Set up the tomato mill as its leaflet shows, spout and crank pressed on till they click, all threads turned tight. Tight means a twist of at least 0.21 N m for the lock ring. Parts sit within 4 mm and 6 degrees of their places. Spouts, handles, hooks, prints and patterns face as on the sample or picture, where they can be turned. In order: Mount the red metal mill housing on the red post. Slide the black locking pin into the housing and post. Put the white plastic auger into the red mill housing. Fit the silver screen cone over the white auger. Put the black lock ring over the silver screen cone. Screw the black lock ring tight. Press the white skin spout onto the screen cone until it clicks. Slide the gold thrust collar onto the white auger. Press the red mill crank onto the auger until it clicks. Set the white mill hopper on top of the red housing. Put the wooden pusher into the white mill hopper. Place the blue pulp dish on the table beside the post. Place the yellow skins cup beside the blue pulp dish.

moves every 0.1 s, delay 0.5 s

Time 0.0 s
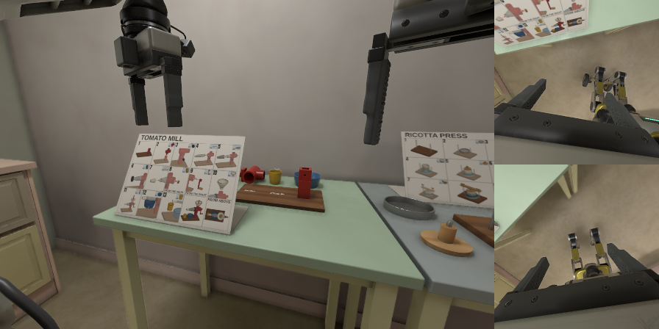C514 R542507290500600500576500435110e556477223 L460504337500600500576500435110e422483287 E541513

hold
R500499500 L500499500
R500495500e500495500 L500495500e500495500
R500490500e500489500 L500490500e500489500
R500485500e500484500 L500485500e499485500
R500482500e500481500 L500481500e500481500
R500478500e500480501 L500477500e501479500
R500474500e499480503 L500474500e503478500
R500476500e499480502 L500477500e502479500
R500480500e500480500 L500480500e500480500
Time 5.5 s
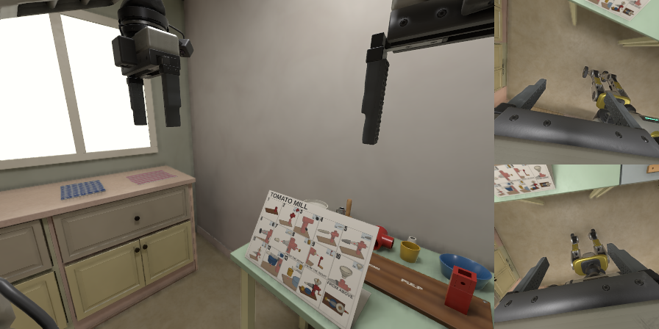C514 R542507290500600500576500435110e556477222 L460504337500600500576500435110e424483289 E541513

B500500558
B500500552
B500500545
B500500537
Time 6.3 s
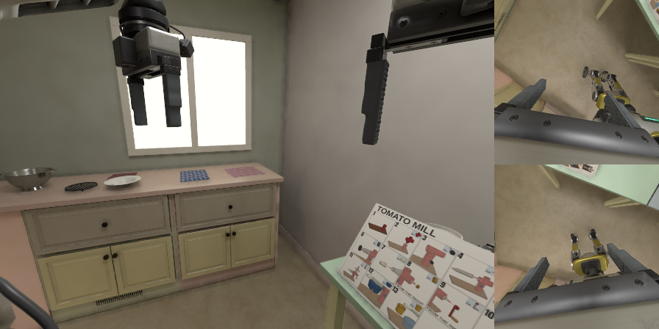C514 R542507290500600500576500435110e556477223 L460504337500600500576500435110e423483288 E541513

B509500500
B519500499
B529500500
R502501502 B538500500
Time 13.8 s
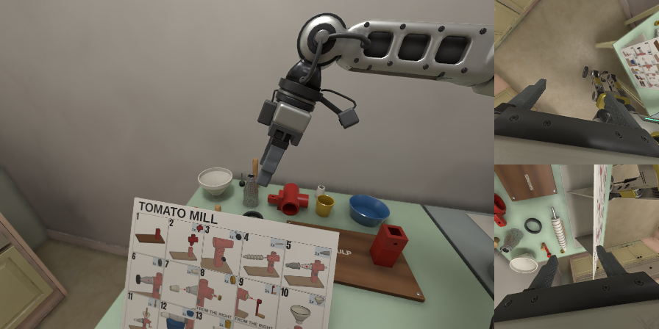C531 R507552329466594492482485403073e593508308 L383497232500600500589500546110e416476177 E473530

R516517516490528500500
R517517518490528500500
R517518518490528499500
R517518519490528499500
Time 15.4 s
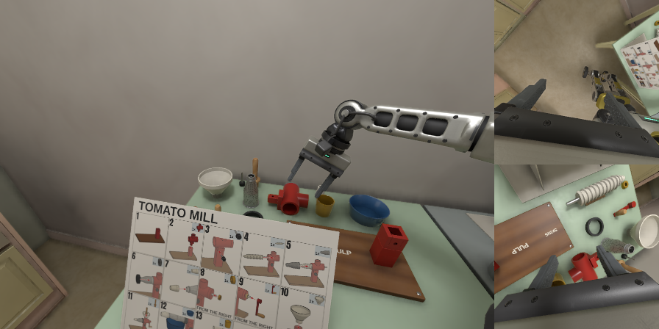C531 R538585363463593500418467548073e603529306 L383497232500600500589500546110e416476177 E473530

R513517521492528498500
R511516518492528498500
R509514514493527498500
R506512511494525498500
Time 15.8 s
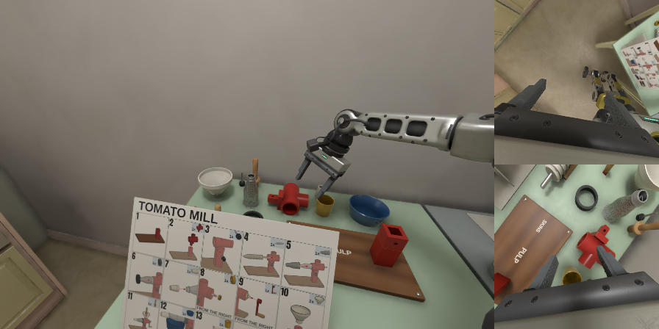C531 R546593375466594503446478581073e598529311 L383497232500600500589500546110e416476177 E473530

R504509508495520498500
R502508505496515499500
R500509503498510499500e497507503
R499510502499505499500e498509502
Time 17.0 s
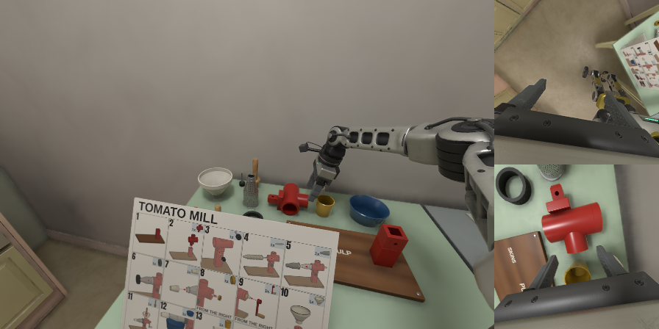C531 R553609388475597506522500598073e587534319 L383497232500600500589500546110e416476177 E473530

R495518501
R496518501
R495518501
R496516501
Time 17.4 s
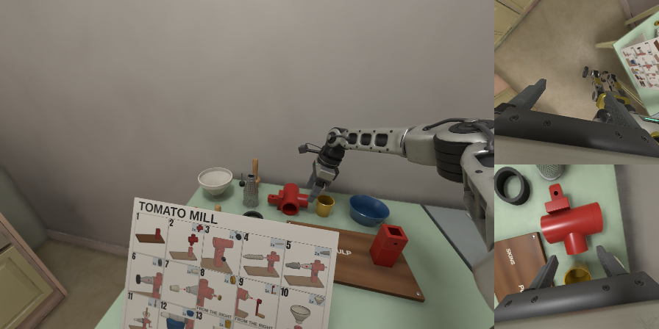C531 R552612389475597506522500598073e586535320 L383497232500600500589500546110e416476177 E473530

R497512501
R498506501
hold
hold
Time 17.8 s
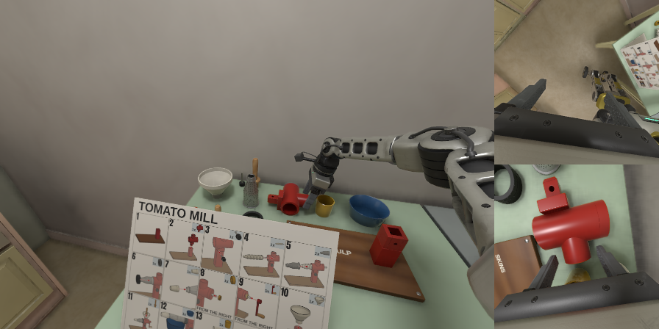C531 R550619389475597506522500598073e583538321 L383497232500600500589500546110e415476177 E473530

R500500500500499500460
R500500500500499500460
R500500500500500500460
R500500500500500500490
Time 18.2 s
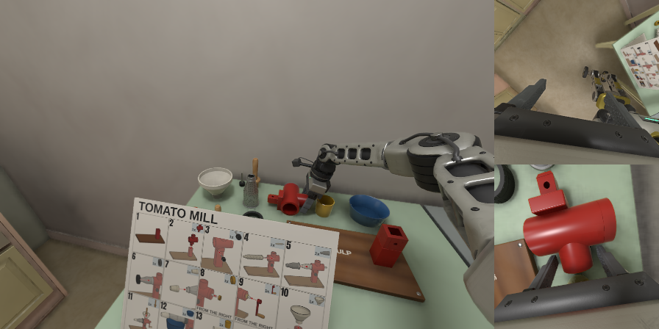C531 R549623389475597506522500598073e581541323 L383497232500600500589500546110e416476177 E473530

R500500500500500500490
R500500500500500500490
hold
hold
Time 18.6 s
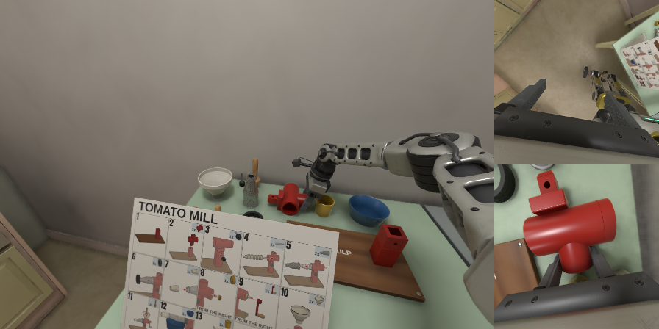C531 R549623389475597506521500598051e581541323 L383497232500600500589500546110e416476177 E473530

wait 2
R500495500498498494500
R499490501497496487500
R498485503497493481500
R498483504496491478500
R497483504497490478500e468494511
R495483504498489478500e471499508
R494480504499488478500e471497506
R492479504500488479500e473495504
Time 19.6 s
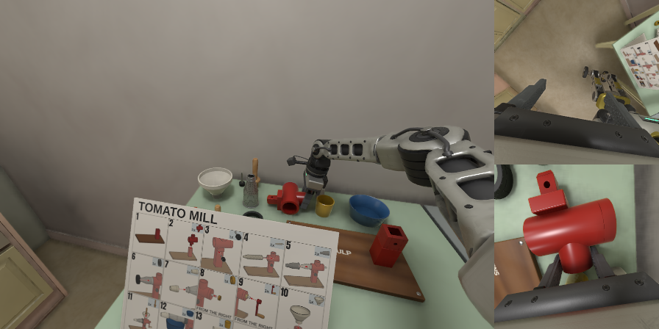C531 R549620390488599502518500598051e577539324 L383497232500600500589500546110e415476177 E473530

R490478504502487480500e478495503
R489479503503487480500e482498502
R488480502503487480500e484498500
R488482500504487481500
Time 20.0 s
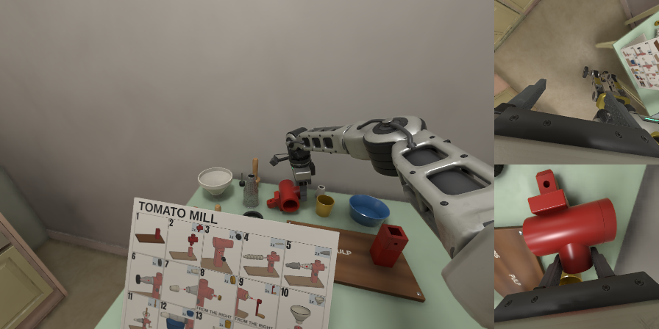C531 R547613391523597499501500600051e563536328 L383497232500600500589500546110e415476177 E473530

R487485499505487481500e487497500
R487485498506487481500e489499500
R486487496507487481500
R486488494509487481500
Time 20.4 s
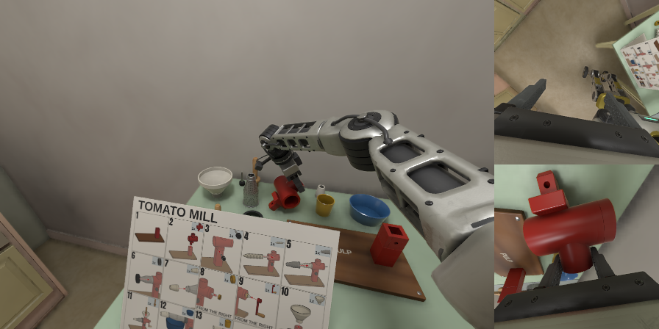C531 R543604393553584510482500598051e552535330 L383496232500600500589500546110e416476177 E473530

R486489493509488481500e491503499
R487489492510489482500
R490490492509489485500
R492488492507490488500
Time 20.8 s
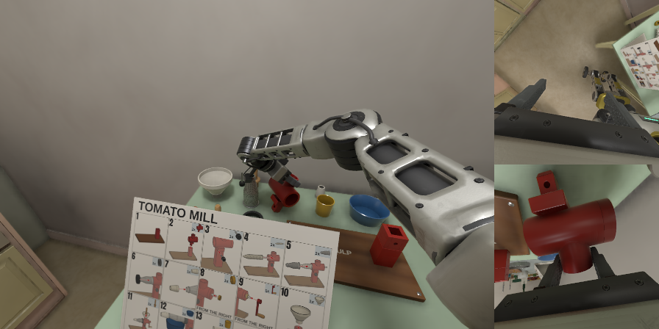C531 R538598392572563529462500593051e546534330 L383497232500600500589500546110e416476177 E473530

R496484494505491493500
R498482497502491498500
R501486498500494500500
R501493499500497500500
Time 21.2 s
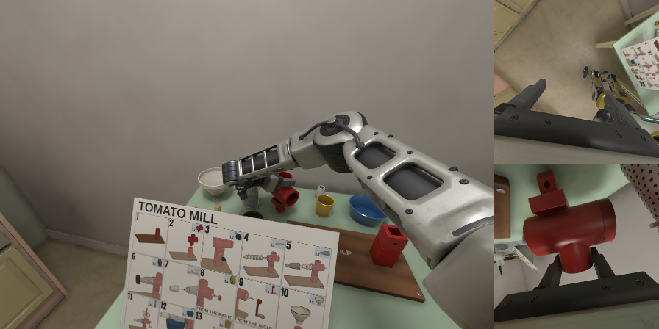C531 R532594389578535551445500584051e541535329 L383497232500600500589500546110e416476177 E473530

R500497500
hold
hold
hold
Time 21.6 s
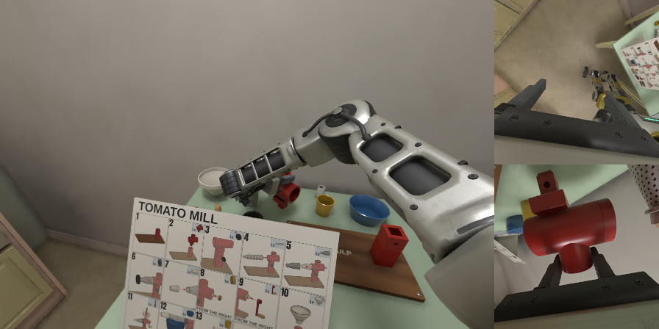C531 R530588387572526564434500575051e543531329 L383497232500600500589500546110e415476177 E473530

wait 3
L498501500502500501500
L496502500504501502500
L494503500505502502500
L492503502506502503500e500504492
L490503503508502504500e501505490
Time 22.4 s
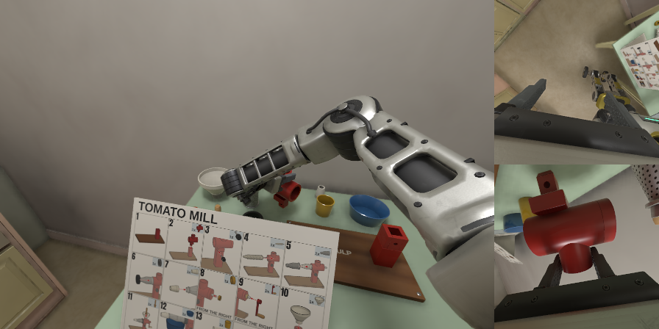C531 R531587387571526565433500574051e544529329 L383497232500600500589500546110e416476177 E473530

L489504504510503506500e499508486
L487504505512503507500e497511484
L486503506513504507500e497513483
L486502508514505508500e496515483
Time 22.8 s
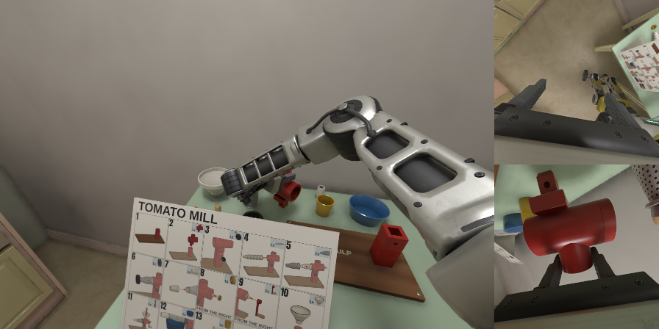C531 R531587387571526565433500574051e544529329 L382498232498600505589500545110e415478175 E473530

L485501511516506510500e496516481
L485499513517507511500e495518481
L487496515519507512500e494521481
L489493517520508513500e494524482
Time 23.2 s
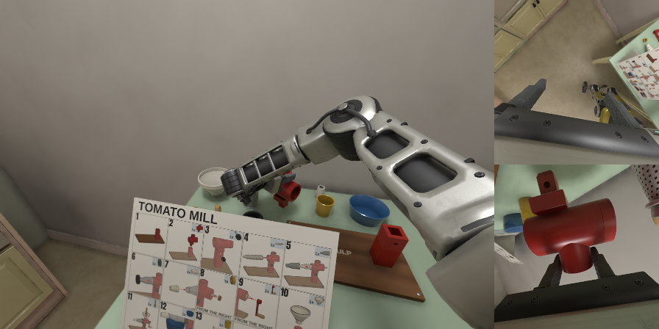C531 R531587387571526565433500574051e544529329 L377499234490597520591501541110e414481169 E473530

L492489519521509515500e493526483
L496484521522510516500e491527485
L500478522524511518500e490528487
L504473522525511519500e489530489
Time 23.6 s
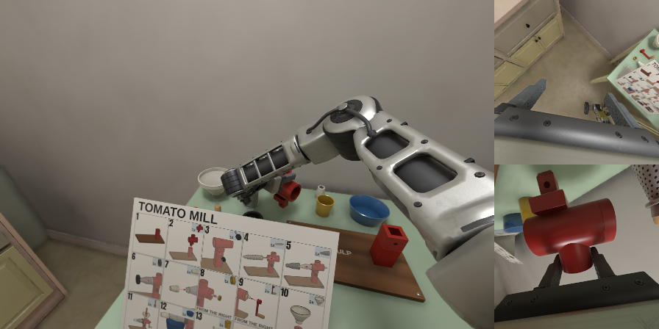C531 R531587387571526565433500574051e544529329 L370500239479588543594506534110e413488161 E473530

L508468520526510521500e487531493
L509463518527509523500e486531496
L508459514528508524500
L505456509528506526500
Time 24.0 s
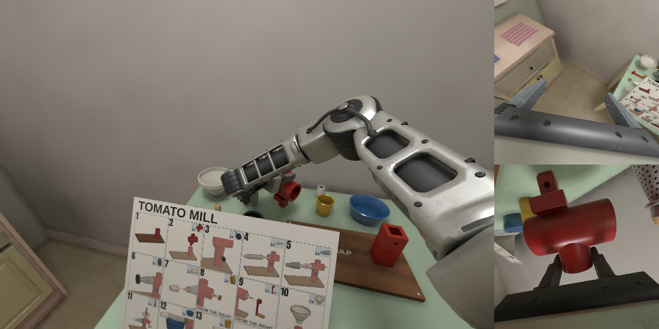C531 R531587387571526565433500574051e544529329 L367495248470563571595518524110e409499154 E473530

L501456504528502529500e481529509
L498459501526499530500e479526515
L498465501523497530500e479522519
L499472502520496529500e482518518
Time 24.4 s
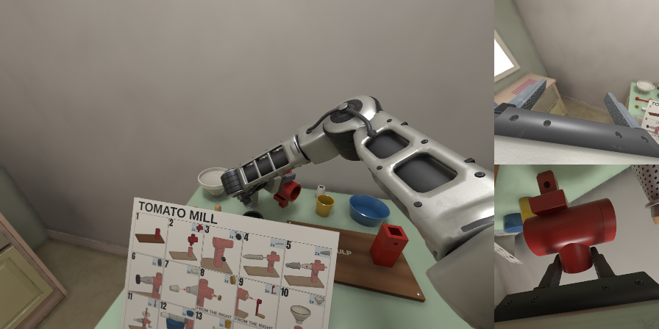C531 R531587387571526565433500574051e544529329 L369481257469520593589541521110e404512150 E473530

L505479504518496529500e483514520
L511485506515496530500e485511520
L519491510513497531500
L527497514512498532500
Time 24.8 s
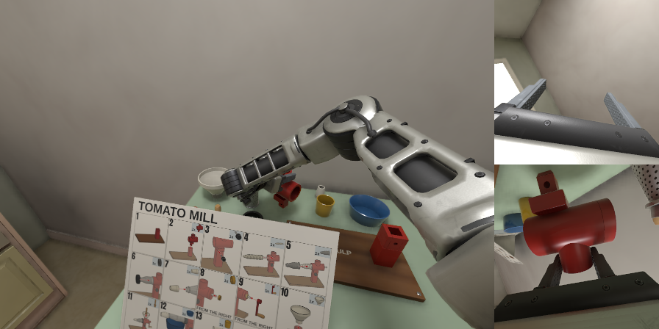C531 R531587387571526565433500574051e544529329 L370462260476469592567564539110e395525155 E473530

L535503517510499533500
L541511520508501534500
L547518521507502535500e489502527
L550526523506503536500
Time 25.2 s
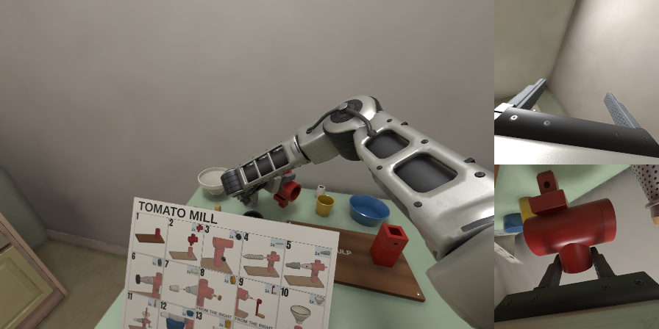C531 R531587387571526565433500574051e544529329 L373452262492439579532573560110e388531163 E473530

L551533523504505537500
L549540522502506537500
L546547520501507536500
R500498499 L542552518500507536500
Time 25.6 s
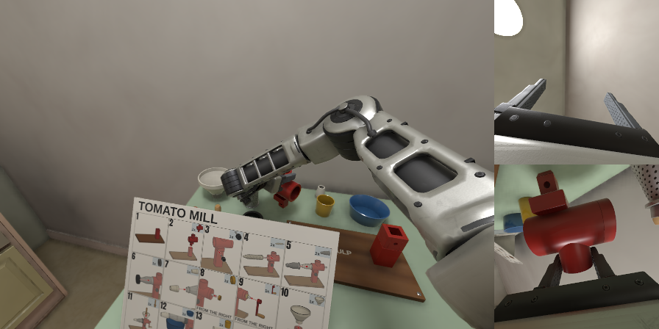C531 R531587387571526565433500574051e544529329 L390455271531433568490568572110e380534177 E473530

Re500499499 L536555516498507536500e500473511
L528557513497508535500e502468507
L523564511496508538500e502473512
L515566511495508538500e501481517
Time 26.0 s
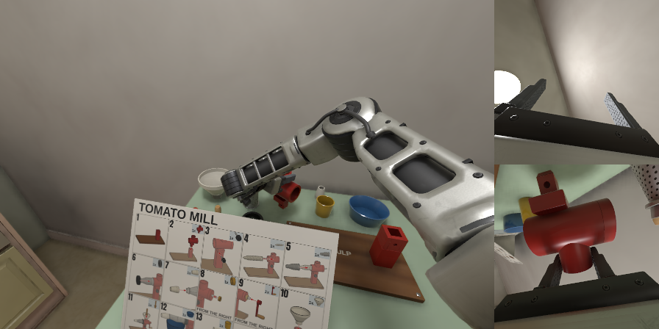C531 R531588387571526565433500574051e544530329 L410469281563453561464553577110e377536187 E473530

L506557508494507532500e501486517
L499551504494506529500e502487515
L494546501494506527500e502489513
L490540500493505525500e502490511
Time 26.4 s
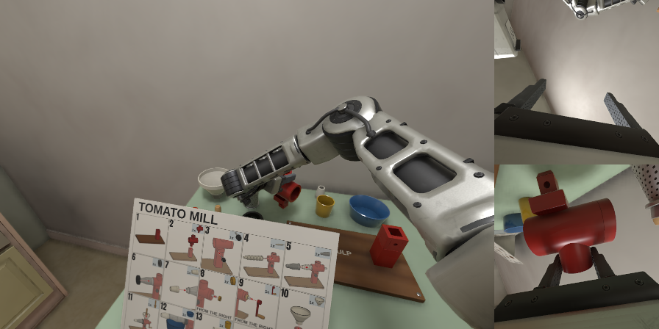C531 R531587387571526565433500574051e544529329 L425489288584491554451533581110e376529195 E473530

L487535500494504523500e503489511
L485529499494503521500e503489509
L485524498494503519500e503490508
L485520497495502516500e503491507
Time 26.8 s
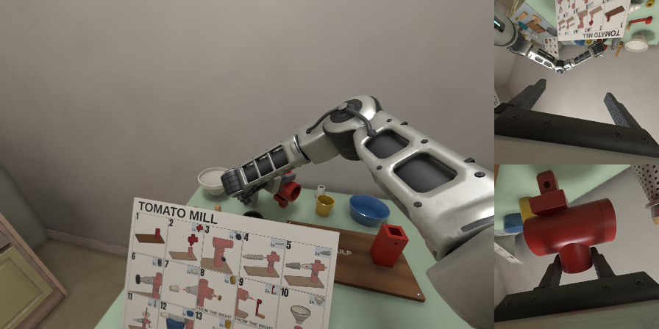C531 R531587387571526565433500574051e544529329 L429516292581539543449514585110e377522202 E473530

L486516497496502513500
L488511498496502511500
L491508498497501509500
L494505498498500506500
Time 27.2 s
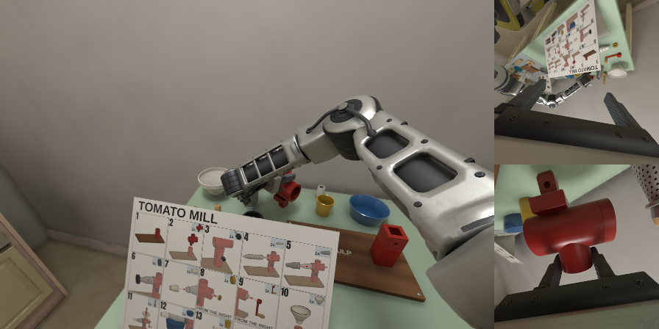C531 R531587387571526565433500574051e544529329 L423532292564569532451505587110e378518206 E473530

L497503499
L499501500500500501500
hold
L500499499
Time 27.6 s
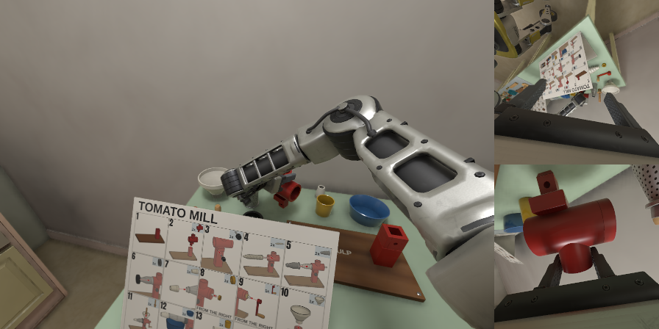C531 R531587387571526565433500574051e544529329 L417539291549584525454501589110e379515209 E473530

hold
hold
R500497499 L500499499500501500500
R499488499500499499500 L502498499501505501500
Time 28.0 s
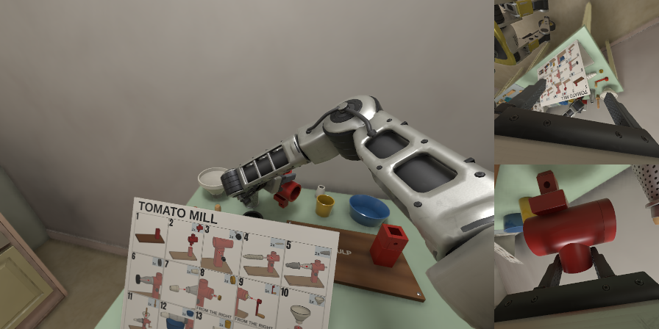C531 R531587387571526565433500574051e544529329 L415541291544587523454500589110e379514210 E473530

R498476499501497499500 L504495500501510504500
R495465500501488500500 L510491502502517506500
R492460500500478500500 L518488504503522508500
R490457498500472500500 L524487505503525510500e513482527
R488455496500471500500e551476484 L528485506503527510463e516480529
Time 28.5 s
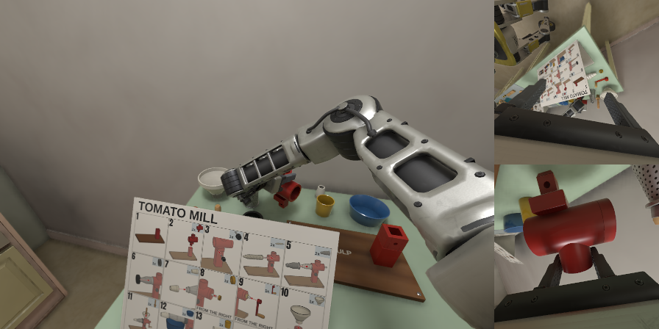C531 R531587387571526565433500574051e544529329 L415541290544587523454500589110e379514210 E473530

R485453494500471500500e559492482 L527486505503528510500e517483528
R484451493501471500500e560503479 L524489502504528510500e516486525
R482450491501470500500e557509476 L521490499504528510500e516488520
R481449489501470500500e551511474 L519490497503528510500e516488518
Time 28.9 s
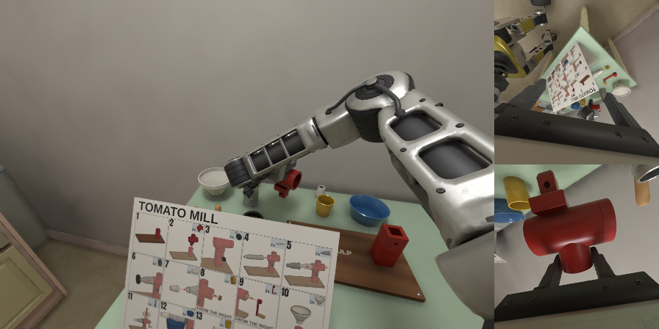C531 R528574387558526577420500560051e553518327 L420537292541590515477494597110e381511217 E473530

R481450487501470500500e542510473 L518488497503528510500
R480452485501470500500e534508474 L518486498503527510500
R479456482501470500500e526509478 L517485498504526510500
R478459479501470500500e520508482 L515486498503525509500e518484509
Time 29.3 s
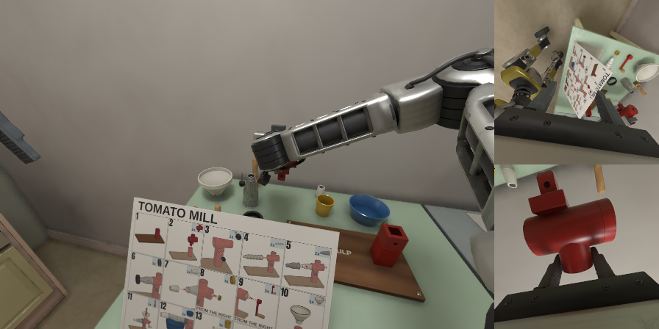C531 R522554384518527595402500519051e578513319 L431531294530595504521489597073e388503229 E473530

R478463476501470500500e515505486 L511492499502522508500e516484503
R478466474500470501500e509505491 L506499499502517506500e510491501
R477472471500470501500e505504495 L503504499502511504500
R476477468501471500500e501503500 L500507500501506502500
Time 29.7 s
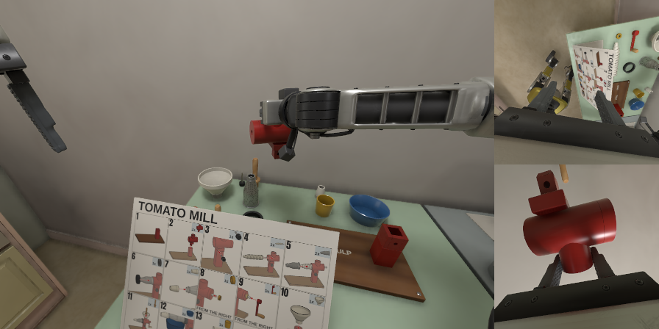C531 R514533379475527593404500474051e597517308 L440526293515599498561492579073e396497237 E473530

R475483465501471500500e498503504 L500507500500503501500
R475491462500470501500
R475497458500470501500
R475503455500470500500
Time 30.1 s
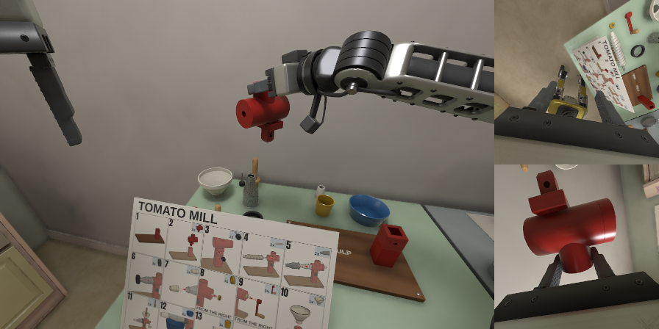C531 R504518368436527572425500433051e604520302 L445522293502600499584498554073e402492239 E473530

R473509453500470500500
R473514451500470500500
R474519451499471500500
R474522452499473500500
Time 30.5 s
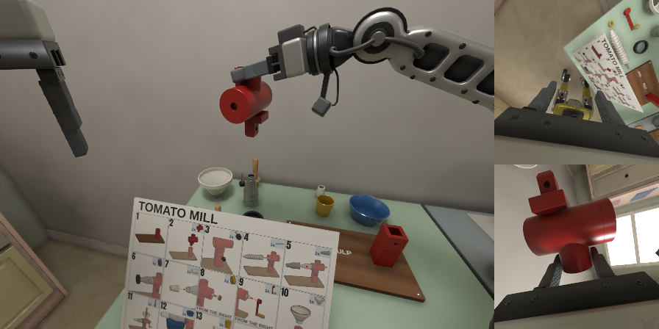C531 R494511353411527537462500408051e604521303 L445525293500600500587500549073e402492240 E473530

R474524453499474500500
R473525456499477500500e472501521
R470524461500485500500
R466522466500493499500
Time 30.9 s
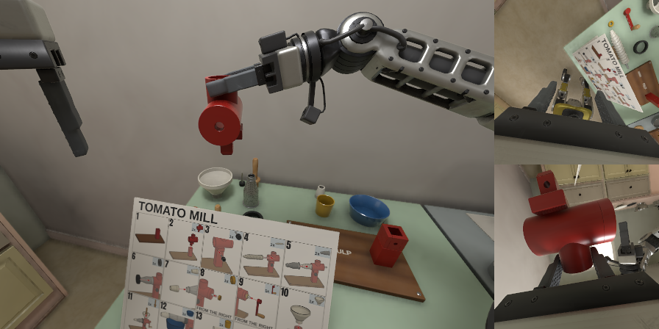C531 R483515332404526494506501400051e599522308 L445525293500600500587500549073e402492240 E473530

R460517472 L500500499
R456512477
R459506480e460489512
R465503482e464489508
